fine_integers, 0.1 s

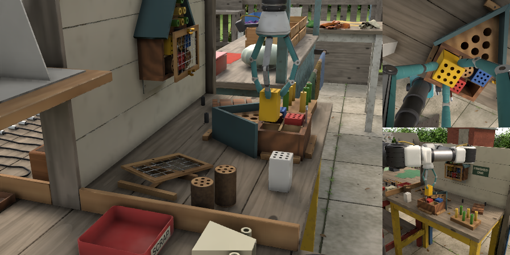R 435 -233 1017, 0 0 -100, -48 -88 0, 42, tips 0 -23 198, 27 15 199, -26 14 199. Base. Camera 738 820 1310, -9 -94 -34, -99 10 -2
43451,-23266,101716,-30409,7805,-36,4234,0,-2261,19790,2712,1471,19924,-2553,1430,19919,0,0,0

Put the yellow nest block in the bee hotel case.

42970,-23842,100089,-30523,7244,-22,2739,0,-1076,19451,210,670,19224,-83,557,19218,-11,16,-5
